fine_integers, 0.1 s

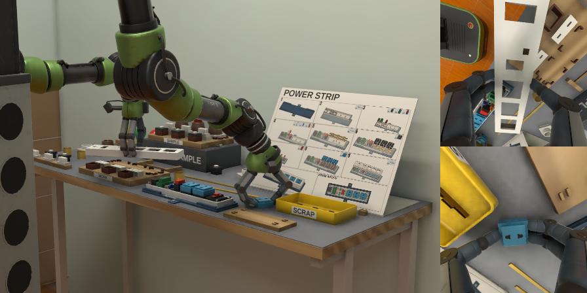R 509 -350 4, 0 0 -100, -64 77 0, 37, tips 0 -27 129, 12 27 131, -12 27 131. L 565 52 107, -1 0 -100, 99 16 -1, 51, tips 0 33 145, 12 -35 146, -12 -35 146. Base. Camera -957 -877 444, 90 40 -18, 40 -92 0
50948,-34952,406,-10640,29542,37,3661,0,-2666,12896,1151,2705,13063,-1151,2704,13066,56487,5182,10703,-20282,-23929,81,5116,0,3301,14467,1152,-3517,14617,-1151,-3533,14624,0,0,0

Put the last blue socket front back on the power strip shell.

50885,-34907,1533,-10642,29550,42,2200,0,-2104,12706,1152,2207,12944,-1151,2207,12948,56494,5201,10717,-20283,-23931,82,3661,0,-116,13112,1151,-537,13784,-1151,-652,13882,-3,3,-1
